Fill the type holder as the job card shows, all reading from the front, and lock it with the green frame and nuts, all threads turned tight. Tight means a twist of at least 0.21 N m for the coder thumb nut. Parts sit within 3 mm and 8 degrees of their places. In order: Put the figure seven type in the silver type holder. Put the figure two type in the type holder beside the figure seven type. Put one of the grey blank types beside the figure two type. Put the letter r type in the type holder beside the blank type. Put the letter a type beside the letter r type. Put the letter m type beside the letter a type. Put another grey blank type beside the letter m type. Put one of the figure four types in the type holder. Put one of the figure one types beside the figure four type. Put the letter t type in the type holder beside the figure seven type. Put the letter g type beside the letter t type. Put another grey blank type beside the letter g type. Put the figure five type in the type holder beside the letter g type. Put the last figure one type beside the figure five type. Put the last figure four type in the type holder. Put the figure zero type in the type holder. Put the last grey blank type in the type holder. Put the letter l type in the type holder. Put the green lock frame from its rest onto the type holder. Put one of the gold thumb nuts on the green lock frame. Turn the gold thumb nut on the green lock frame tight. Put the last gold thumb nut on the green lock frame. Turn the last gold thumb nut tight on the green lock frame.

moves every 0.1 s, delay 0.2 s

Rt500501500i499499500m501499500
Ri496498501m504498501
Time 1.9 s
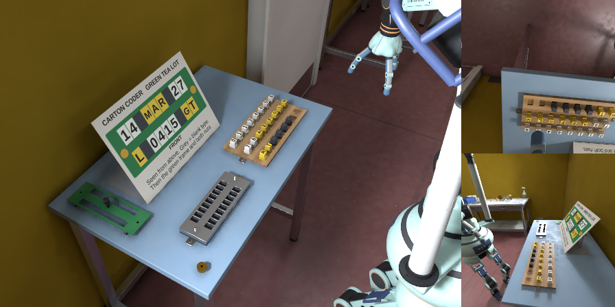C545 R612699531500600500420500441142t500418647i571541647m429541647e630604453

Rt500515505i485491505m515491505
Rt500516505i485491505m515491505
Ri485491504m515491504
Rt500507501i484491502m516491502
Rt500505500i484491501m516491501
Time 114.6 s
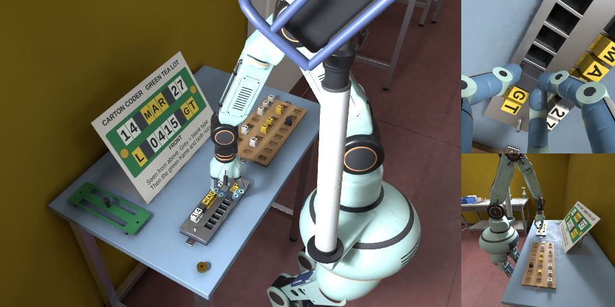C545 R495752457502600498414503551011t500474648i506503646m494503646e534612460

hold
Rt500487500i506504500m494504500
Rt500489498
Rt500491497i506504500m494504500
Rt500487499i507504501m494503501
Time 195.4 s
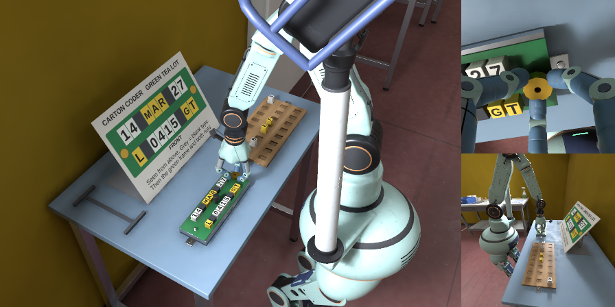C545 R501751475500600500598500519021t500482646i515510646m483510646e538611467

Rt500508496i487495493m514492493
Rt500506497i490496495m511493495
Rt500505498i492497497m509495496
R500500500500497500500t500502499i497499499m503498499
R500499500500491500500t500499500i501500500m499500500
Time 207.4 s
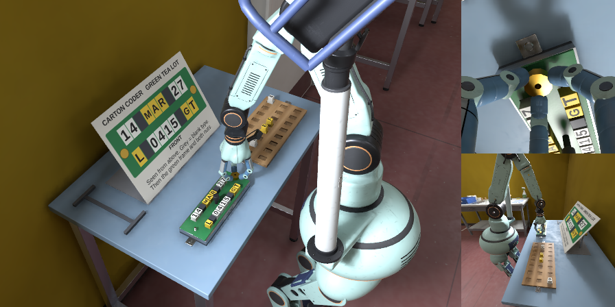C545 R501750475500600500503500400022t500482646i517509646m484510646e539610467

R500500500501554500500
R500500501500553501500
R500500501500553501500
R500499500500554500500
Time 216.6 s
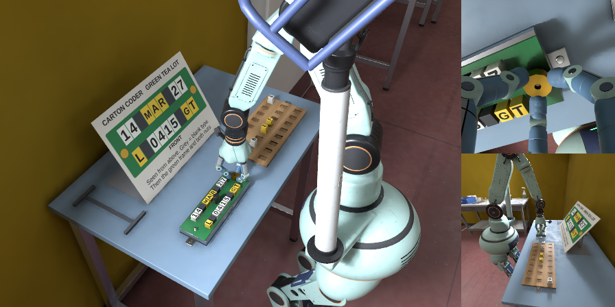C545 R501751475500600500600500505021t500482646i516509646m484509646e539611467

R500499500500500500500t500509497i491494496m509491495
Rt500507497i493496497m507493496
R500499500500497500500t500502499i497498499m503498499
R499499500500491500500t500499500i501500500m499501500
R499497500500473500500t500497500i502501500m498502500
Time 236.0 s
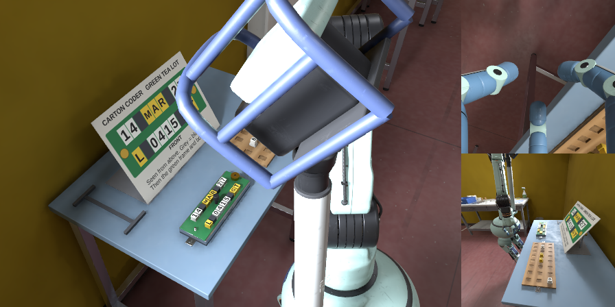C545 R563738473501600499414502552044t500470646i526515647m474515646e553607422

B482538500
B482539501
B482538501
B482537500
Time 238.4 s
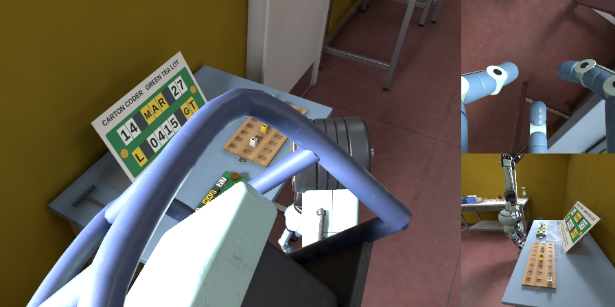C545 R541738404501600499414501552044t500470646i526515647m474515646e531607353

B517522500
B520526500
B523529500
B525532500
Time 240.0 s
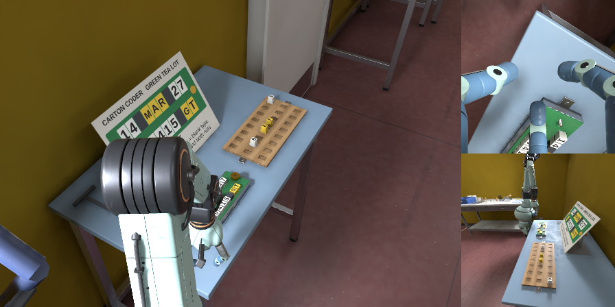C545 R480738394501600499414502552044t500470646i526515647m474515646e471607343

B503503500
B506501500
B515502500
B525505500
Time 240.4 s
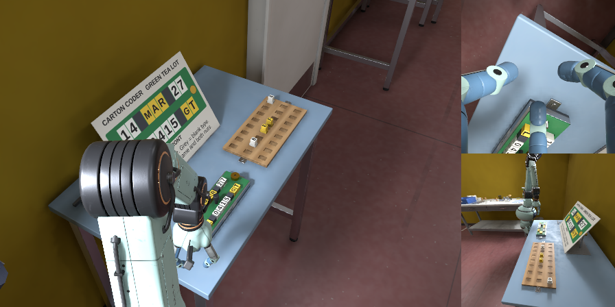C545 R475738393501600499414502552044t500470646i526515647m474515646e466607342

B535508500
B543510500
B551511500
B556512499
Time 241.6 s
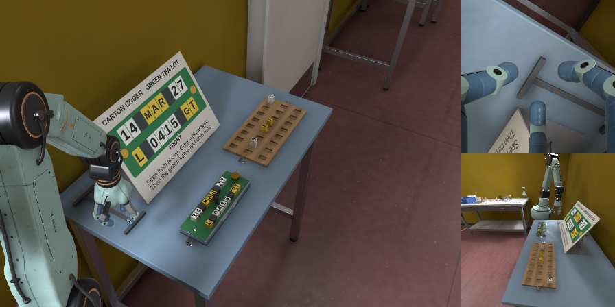C545 R420738427501600499414502552044t500470646i526515647m474515646e410607375

B543509500
B534507500
B525505500
B515503500
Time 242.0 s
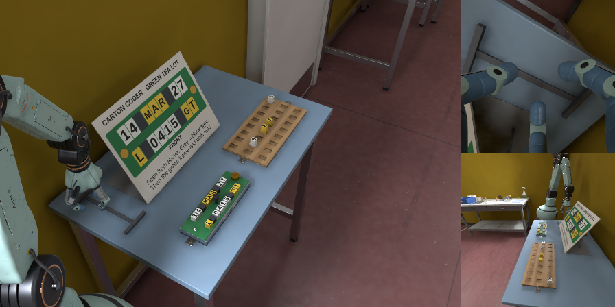C545 R400738439502600499414502552044t500470646i526515647m474515646e390607387

hold
hold
hold
hold
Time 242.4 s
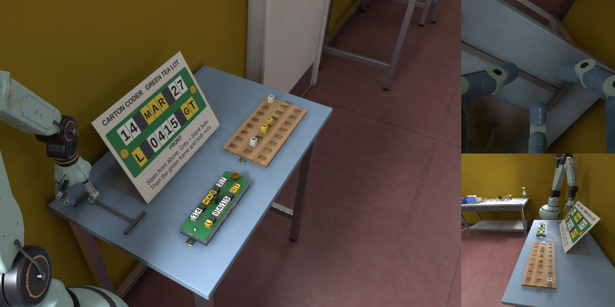C545 R394738443502600499414502552044t500470646i526515647m474515646e384607391

hold
hold
hold
hold
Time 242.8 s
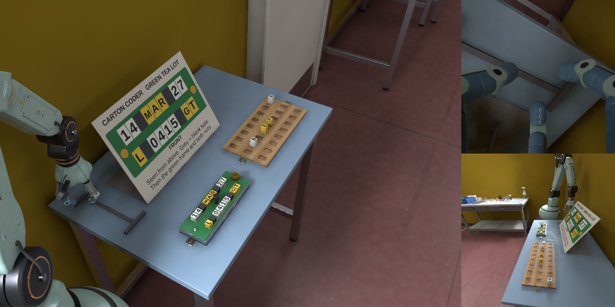C545 R394738442501600499414501552044t500470646i526515647m474515646e384607391

R494502506
R487505512
R480509520
R475512527
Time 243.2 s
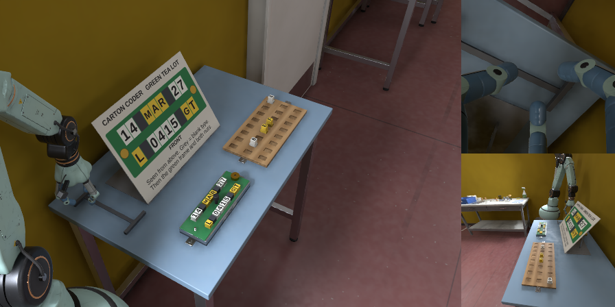C545 R393738443501600499414501552044t500470646i526515647m474515646e384607392

R476513533
R481513536500499500500
R493512539
R505509540500500500500
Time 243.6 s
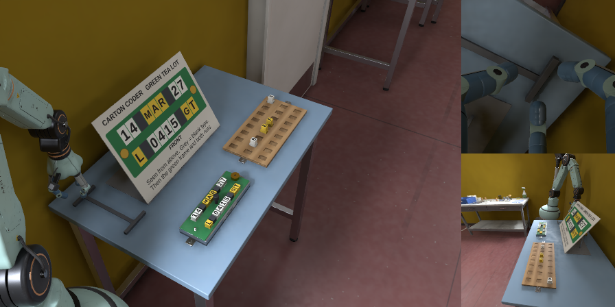C545 R383743454502600499414502552044t500470646i526515647m474515646e380612402

R514506540
R519504539
R521503538
R522502537
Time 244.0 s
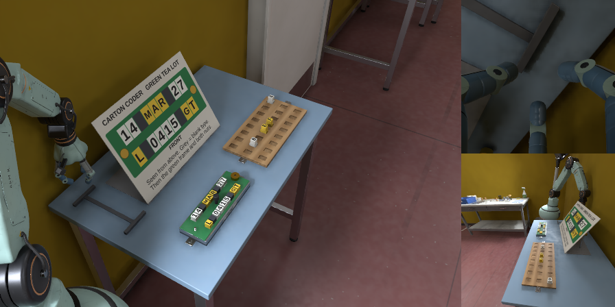C545 R384747472502600498414503551044t500470646i526515647m474515646e381621414

R523501537
R523501538
R522501538
R523502538
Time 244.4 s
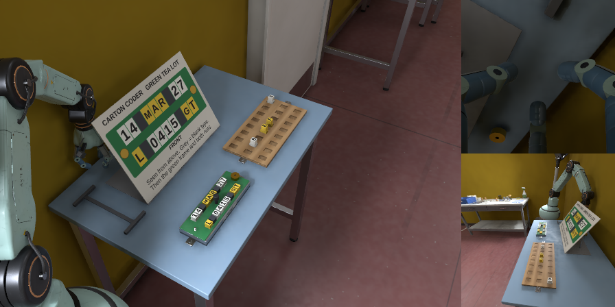C545 R393747489502600498414503551044t500470646i526515647m474515646e386629424

R523502537
R523503537
R520506534
R516508529
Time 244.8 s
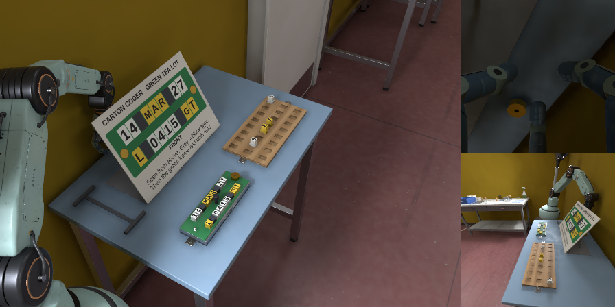C545 R403748505502600498414503551044t500470646i526515647m474515646e392641433

R511507521
R507505513
R503502506
hold
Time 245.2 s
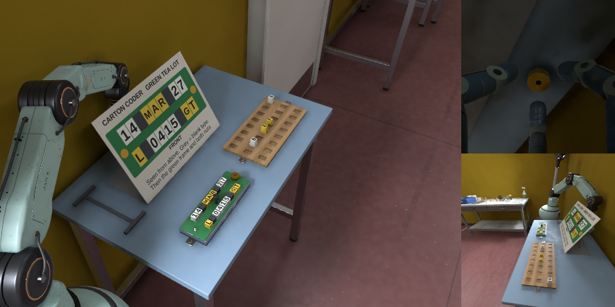C545 R411751518502600498414503551044t500470646i526515647m474515646e397654441

hold
R498508502501500500500t500504500i495498500m504498500
R496515503501500501500
R497515502t500504500
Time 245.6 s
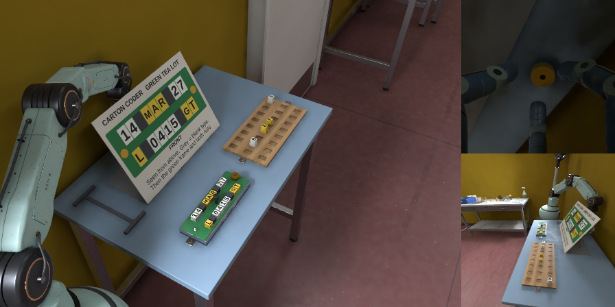C545 R411751520502600498414503551044t500470646i526515647m474515646e398656441

R498511501t500504500i495497500m504498500
R499507500t500504500i496497500m504498500
Rt500504500i496497500m504498500
Rt500504500i495497500m504498500
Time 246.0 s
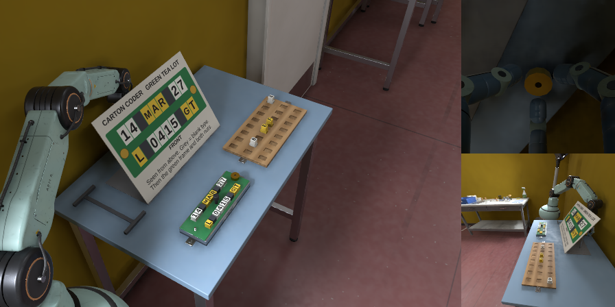C545 R410757521501600499414501551034t500475646i521512647m478513646e398659443

Rt500504500i495498500m504498500
Rt500504500i495497500m504498500
Rt500501499i497498498m502498499
Rt500506497i490495494m508495495
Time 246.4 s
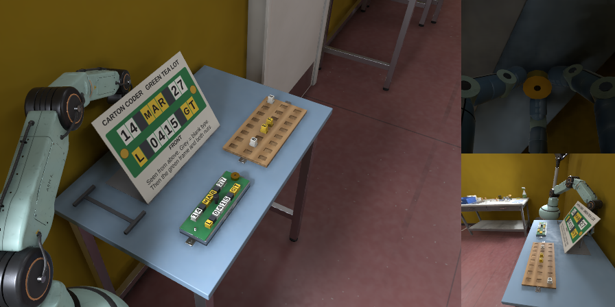C545 R410758521501600499414501551024t500480647i517510647m482510647e398660443

R500499500t500511495i485491491m514492492
R500492499i486492492
R499484497t500508497i489494495m511495495
R495479489m511494495
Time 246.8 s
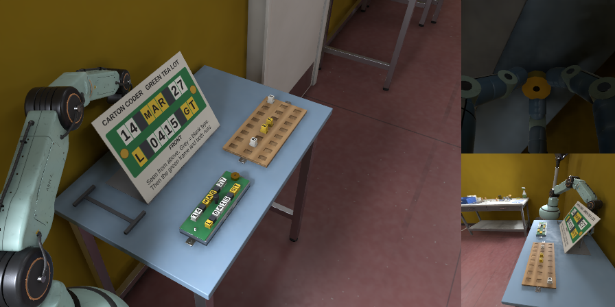C545 R410757520501600499414501551022t500481646i515508646m483509646e397660443

R490478479
R482483467
R477490458500500500500t500508496i488494494m512494494
R474495454t500510496i487493493m513493494
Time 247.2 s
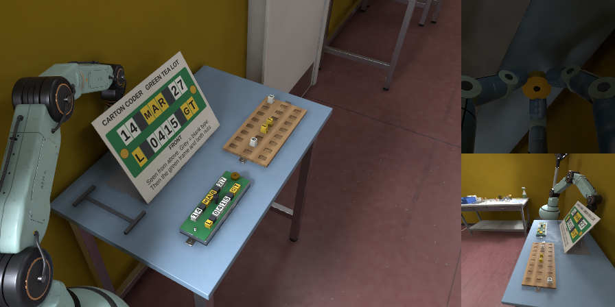C545 R407749514501600500414501551022t500481646i515508646m483510646e396650439

R473498454t500511495i485492492m515492492
R473499454t500511495i484492491m516491492
R473499454
R474499453
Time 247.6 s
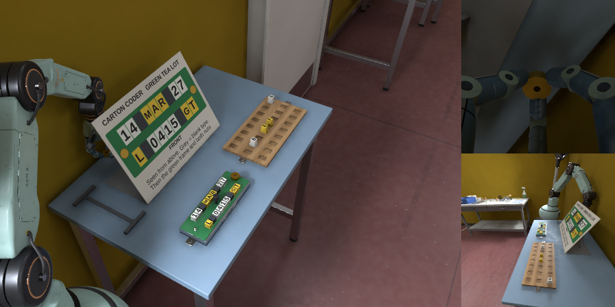C545 R396747494501600500414501551021t500481646i515508646m483510646e388633427

R475499454
R483498455
R492498455
R503497454499499501500
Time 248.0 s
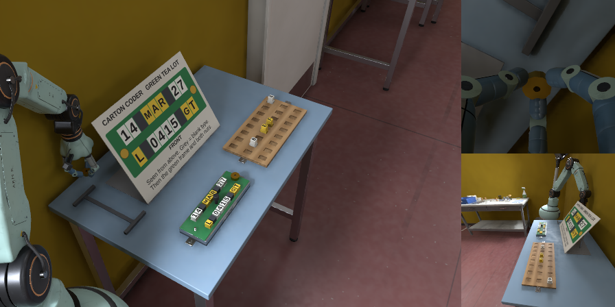C545 R385747473501600500414501551021t500481646i515508646m483510646e382622416

R515497457499497501500
R528497463499494500500
R538498469499490500500
R543498472499487500500
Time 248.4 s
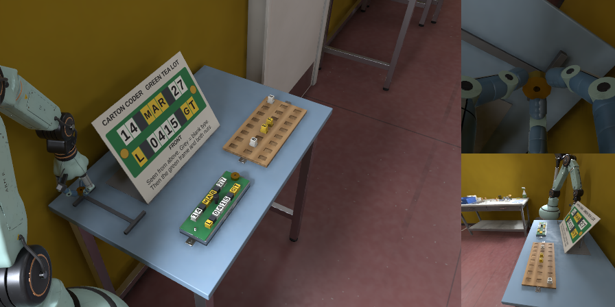C545 R388746454500600500412500548021t500481646i515508646m483510646e382614404

R545498473499487500500
R546498473500486499500
R546498473500486499500
R548498474499486499500
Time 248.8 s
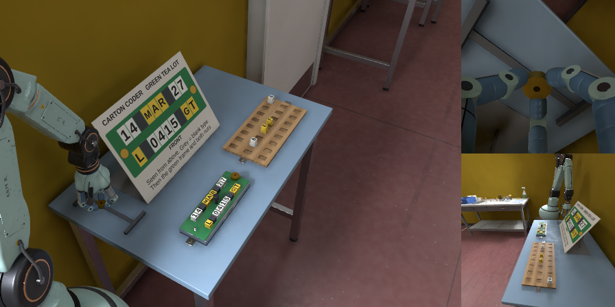C545 R407745441500600500405500531021t500481646i515508646m483510646e389610398

R548499478499486499500
R550500485499486499500
R552501492499486499500
R554501495500486499500
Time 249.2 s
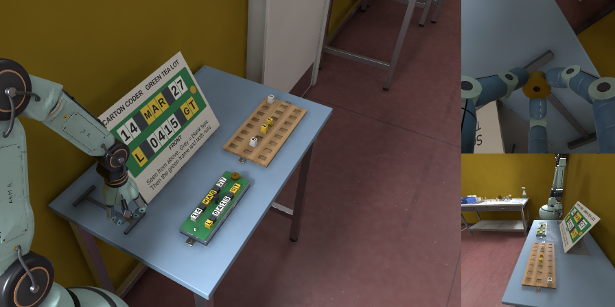C545 R428744431500600500401500510021t500481646i515508646m483510646e398608395

R555501496500486499500
R553501496500486499500
R552502496499487499500
R546503497499489499500
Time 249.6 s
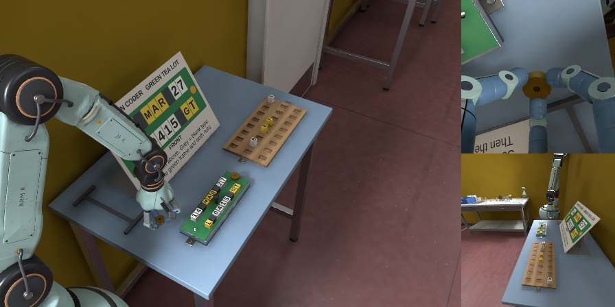C545 R451745428500600500401500489021t500481646i515508646m483510646e411611396

R537503498500492499500
R525502498500495499500t500510496i487494494m513492493
R515502498500497499500t500508496i489495495m512493494
R508501500t500508497i489496496m511493495
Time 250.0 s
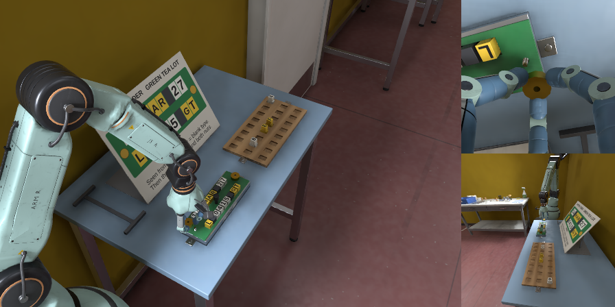C545 R469746427500600500403500474021t500481646i515508646m483510646e423616397

Ri489496495
Ri489495495
hold
hold
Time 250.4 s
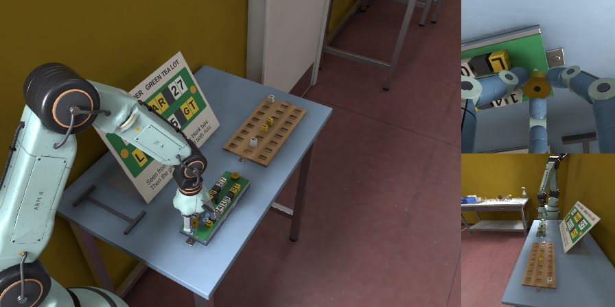C545 R472746427500600500404500472022t500481646i515509647m483510646e425617398

R501501501500500501500
R501503503
R501505503500500501500
R501505501
R500505500
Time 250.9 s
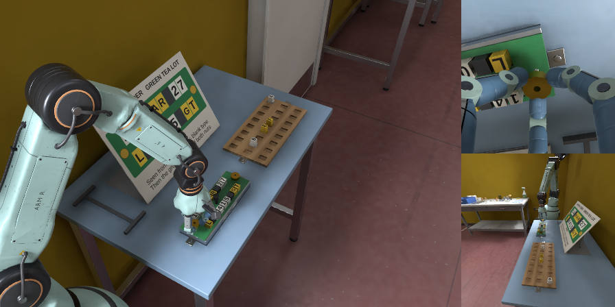C545 R472747427500600500404500472022t500481646i515509647m483510646e426618398

R500505500
R500506500
R500505500m512494494
hold
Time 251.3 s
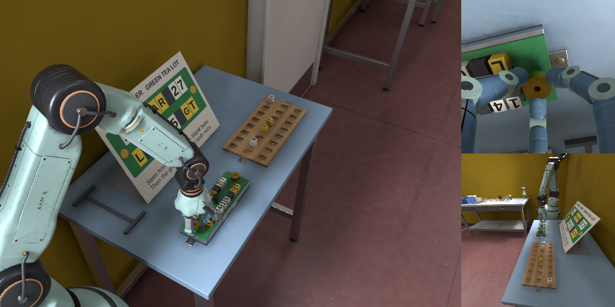C545 R473749427499600500404499472022t500481646i515509647m483510646e428619399

R500500500501500500500
hold
hold
R500500501500523500500
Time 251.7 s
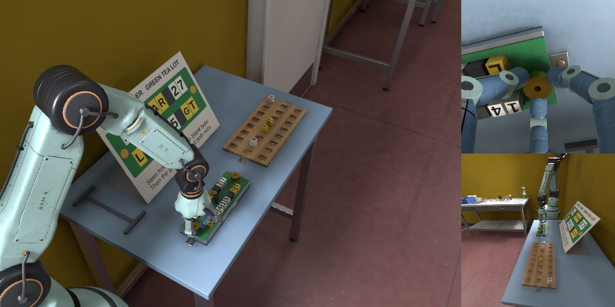C545 R473751427499600500404499472022t500481646i515509647m483510646e428619400

R499500500499547500500
R499500500499555500500i488494494m512492494
R499500501500556500500t500509496i486494493m513491493
R499500501500555500500t500510495i484493492m515490492
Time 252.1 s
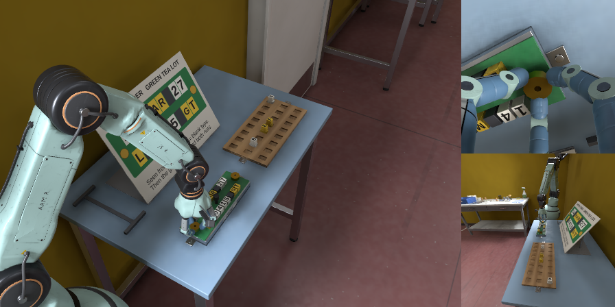C545 R472751427499600501400499496022t500481646i516509647m484511646e428619400

R500500501499555501500t500511494i483493491m515490491
R500500501499554501500
R500500501500556500500
R500500501500556500500
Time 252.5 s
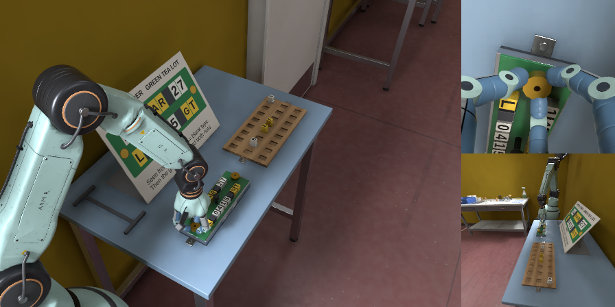C545 R472751428499600500438499579021t500481646i516508647m484510646e428620400

R500499501499555500500
R500499501499555500500
R500500501500556500500
R500500501500555500500
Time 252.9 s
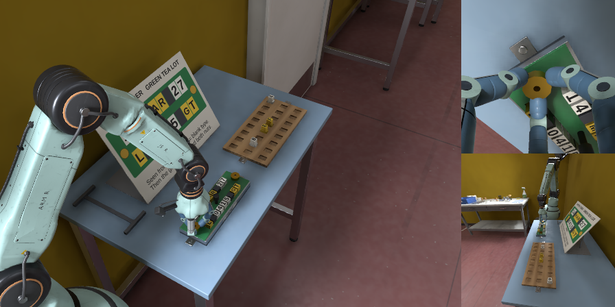C545 R472751428499600500518500598021t500481645i515508646m484510646e428620400

R500499501500556500500i484495492
R500499501499556500500
R501500500499554500500
R501500500500554500500
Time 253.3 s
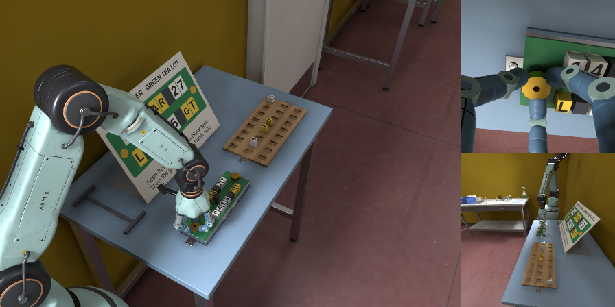C545 R472751428499600500586501551021t500481645i515508646m483510646e428620400

R501499500500555500500
R500499500500555500500
R500499500500555500500
R500499500499556500500
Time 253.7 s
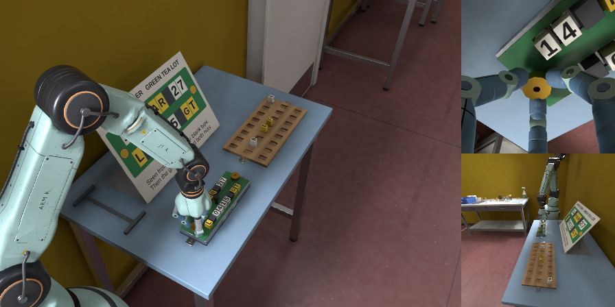C545 R473751428499600500595501470021t500481645i515508646m483510646e428620400

R500499500499556500500
R500499500500556500500
R500499500500556500500
R500499500499554500500
